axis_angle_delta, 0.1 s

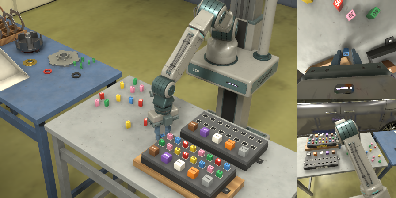R 665 105 27, 0 0 -100, -93 37 0, 33. Camera 1736 888 1107, -65 -51 -57, -62 78 0

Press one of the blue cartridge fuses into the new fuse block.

position: 0.0 0.0 -0.1; gripper: 0.0
